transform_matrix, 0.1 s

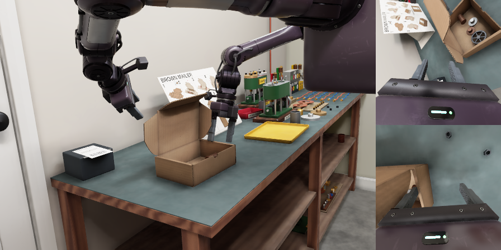R 517 -157 62, 2 29 -96, -2 -96 -29, 100. L 589 146 223, 25 -72 -65, -61 41 -68, 50. Base. Camera -139 782 397, 63 -74 -24, -77 -64 -6
right matrix: 1.000 -0.019 0.016 0.517 -0.022 -0.957 0.289 -0.157 0.010 -0.289 -0.957 0.062; gripper: 0.100
left matrix: -0.752 -0.611 0.247 0.589 -0.566 0.408 -0.716 0.146 0.337 -0.679 -0.653 0.223; gripper: 0.050
base: 0.000 0.000 0.000

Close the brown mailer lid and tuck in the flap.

right matrix: 1.000 -0.025 0.010 0.515 -0.027 -0.971 0.239 -0.159 0.004 -0.239 -0.971 0.049
left matrix: -0.700 -0.696 0.163 0.609 -0.595 0.441 -0.671 0.145 0.395 -0.567 -0.723 0.207
